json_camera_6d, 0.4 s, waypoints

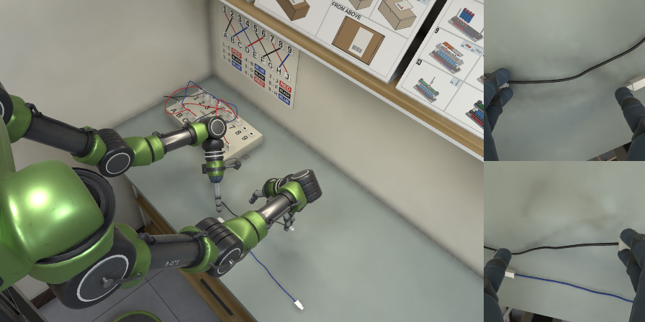R 90 162 1378, -11 58 80, 81 52 -27, 122, tips 0 -70 146, 12 69 147, -12 69 147. L -83 108 1479, 2 73 68, 12 68 -73, 117, tips 0 67 146, 12 -66 146, -12 -66 146. Base. Camera 1218, 0 -65 -76
{"right": {"position": [0.090, 0.162, 1.378], "rotation": [0.580, -0.620, 0.528, 0.807, 0.524, -0.271], "gripper": 0.122, "thumb": [0.000, -0.070, 0.146], "index": [0.012, 0.069, 0.147], "middle": [-0.012, 0.069, 0.147]}, "left": {"position": [-0.083, 0.108, 1.479], "rotation": [0.993, -0.095, 0.076, 0.120, 0.676, -0.727], "gripper": 0.117, "thumb": [0.000, 0.067, 0.146], "index": [0.012, -0.066, 0.146], "middle": [-0.012, -0.066, 0.146]}, "base": [0.000, 0.000, 0.000]}

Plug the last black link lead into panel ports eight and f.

{"right": {"position": [0.090, 0.162, 1.379], "rotation": [0.580, -0.619, 0.529, 0.807, 0.524, -0.272], "gripper": 0.123, "thumb": [0.000, -0.070, 0.146], "index": [0.012, 0.070, 0.146], "middle": [-0.012, 0.068, 0.147]}, "left": {"position": [-0.087, 0.126, 1.496], "rotation": [0.993, -0.090, 0.077, 0.117, 0.656, -0.746], "gripper": 0.116, "thumb": [0.000, 0.068, 0.146], "index": [0.012, -0.066, 0.147], "middle": [-0.012, -0.066, 0.147]}, "base": [0.000, 0.000, 0.000]}
